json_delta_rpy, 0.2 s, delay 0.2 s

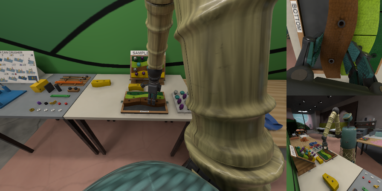R 540 -336 57, 0 0 -100, 71 -70 0, 56. Base. Head -28 41. Camera 125 -40 535, 67 -35 -66, -47 -88 0

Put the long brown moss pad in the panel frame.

{"arm": {"position": {"x": 0.2, "y": -0.3, "z": 2.6}, "grip": 0.64}}
